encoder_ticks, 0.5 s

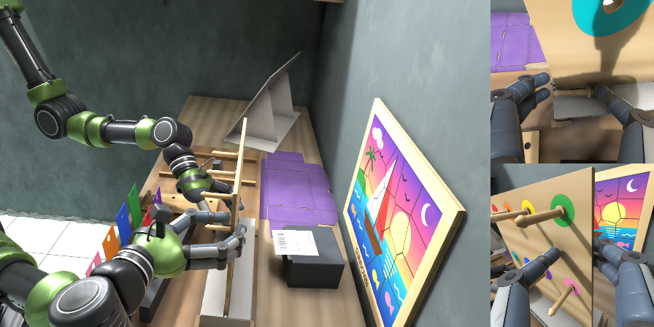R joints 41 20 87 95 -105 17, 635 -393 228, 91 41 0, 41 -91 0, 31, tips 0 -25 145, 12 23 146, -12 23 147. L joints -31 24 79 37 -57 73, 672 -171 70, 72 -24 -65, -35 -94 -4, 59, tips 0 39 146, 12 -38 147, -12 -38 147. Torso joints 585. Base. Camera 565 -845 614, 16 85 -50, 99 -13 9
2513,2272,3040,3123,857,2243,31,0,-25,145,12,23,146,-12,23,147,1696,2319,2949,2470,1405,2883,59,0,39,146,12,-38,147,-12,-38,147,585,0,0,2048

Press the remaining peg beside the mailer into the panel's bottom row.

2514,2272,3040,3123,857,2243,30,0,-25,145,12,23,146,-12,24,147,1693,2323,2946,2463,1401,2888,52,0,36,146,12,-35,147,-12,-35,147,585,0,0,2048
